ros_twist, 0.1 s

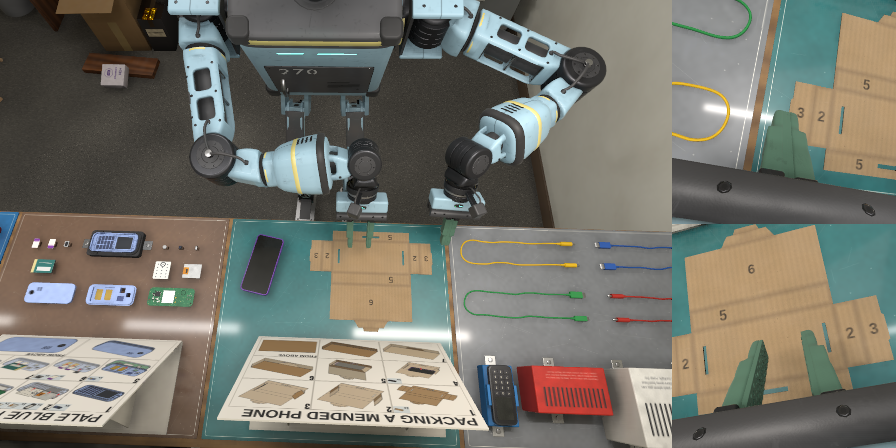R 510 100 77, 57 -1 -82, -1 -100 1, 32. L 501 303 76, 55 -6 -83, -6 -100 4, 0. Base. Camera 816 50 932, -38 -1 -93, -1 100 0

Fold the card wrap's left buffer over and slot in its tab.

right_twist: {linear: {x: 0.000, y: 0.000, z: 0.000}, angular: {x: 0.00, y: 0.00, z: 0.00}}
right_gripper: {position: 0.032}
left_twist: {linear: {x: 0.001, y: 0.033, z: -0.002}, angular: {x: 0.13, y: -0.07, z: 0.14}}
left_gripper: {position: 0.000}
cmd_vel: {linear: {x: 0.000, y: 0.000}, angular: {z: 0.00}}
